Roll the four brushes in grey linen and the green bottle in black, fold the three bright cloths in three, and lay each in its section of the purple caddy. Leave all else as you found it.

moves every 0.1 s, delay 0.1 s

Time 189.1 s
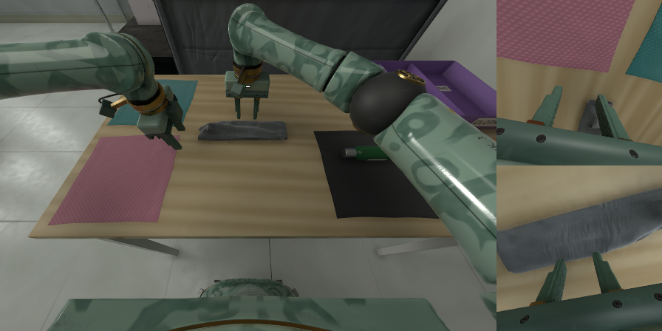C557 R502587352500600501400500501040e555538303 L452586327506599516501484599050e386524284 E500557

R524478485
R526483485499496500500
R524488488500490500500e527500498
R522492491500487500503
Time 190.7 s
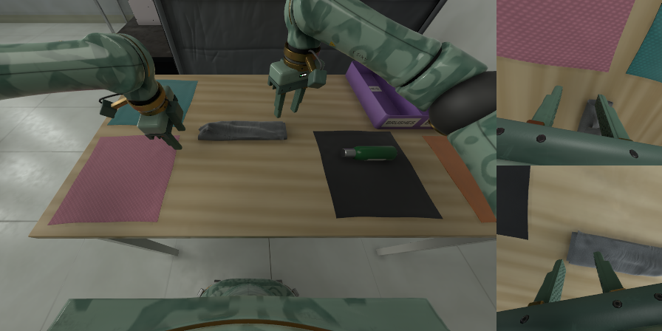C557 R527577342500600500409500458043e583538299 L452587327506599516501484599050e387524284 E500557

B497471500
B496462500
B495455500
B494448500
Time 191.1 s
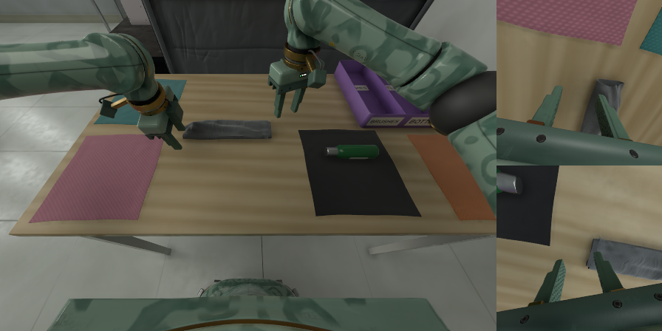C557 R527577342500600500409500458043e583538300 L452587327506599516501484599050e386524284 E500557

B494442500
B494438499
B493436499
B493435500
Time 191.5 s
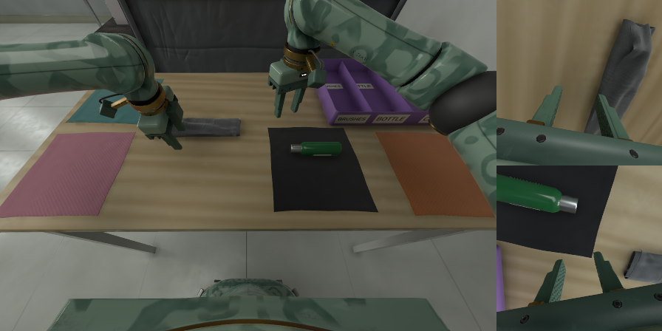C557 R527577342500600500409500458043e583538299 L452587327506599516501484599050e386524284 E500557

B494437500
B494439500
B494444500
B494450500
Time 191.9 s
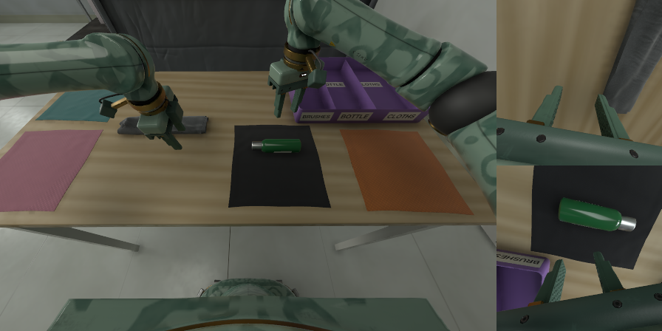C557 R526577342500600500409500458043e579538300 L452587327506599516501484599050e383524284 E500557

B495458499
B497466499
B498475500
B498485500
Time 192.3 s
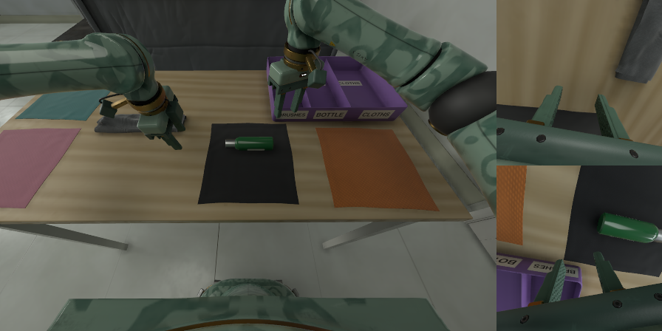C557 R526577342500600500409500458043e581538300 L452587327505599516501484599050e384524284 E500557

hold
hold
hold
hold
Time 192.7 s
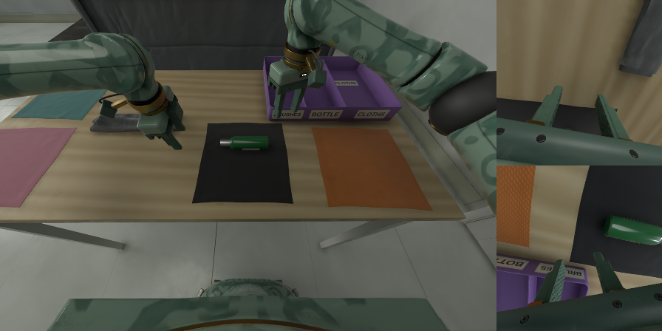C557 R527577342500600500409500458043e583538299 L452587327506599516501484599050e386524284 E500557

hold
hold
hold
hold
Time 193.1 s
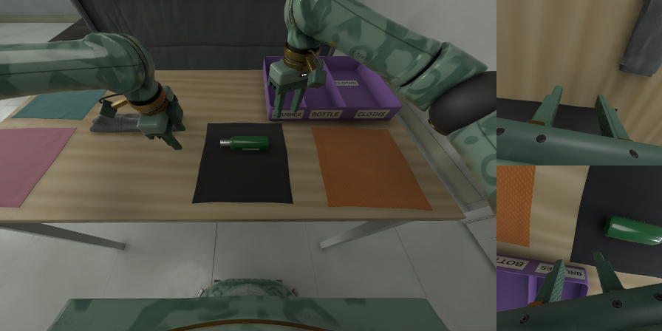C557 R527577342500600500409500458043e583538300 L452587327506599516501484599050e386524284 E500557

R498499500500492500497 L510497512498500501494
R495499501500484500500 L520496524496500502487
R494501502500482500500 L524497528495499502500
R494501502501482500500 L522498525496499502493
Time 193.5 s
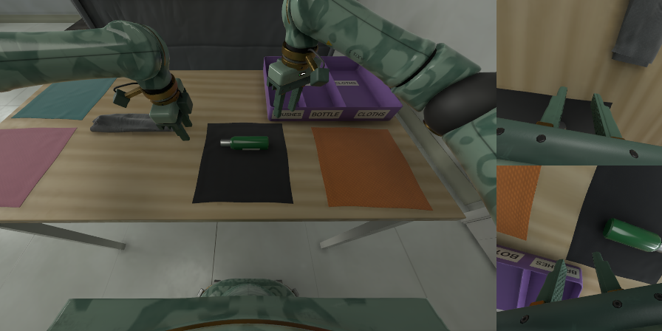C557 R525577342500600499419500442040e580539300 L459586336503599510501490599037e396523291 E500557

R494500502501481500500 L520498522496500502500
R494500502500481500496 L518499520496500503500
R494500503500482500500 L517501518497500502500
R494501503501482500500 L516504516498500500496
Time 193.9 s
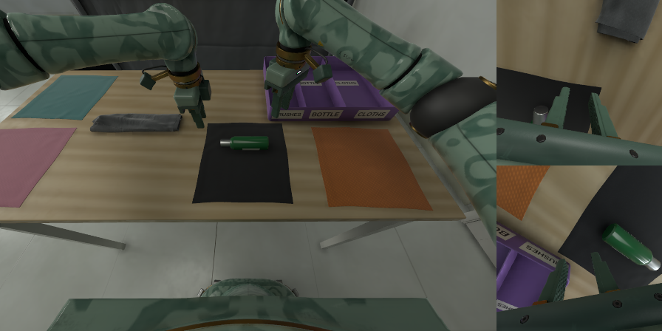C557 R522577344500600499438500421036e577541301 L467586345500600504501496600030e410523298 E500557

R493501503501482500500e489510501 L514508514
R494501504501482500497 L513512513499500500500
R494502504501482500500 L511516511498500500500
R494502505500482500500 L510517509
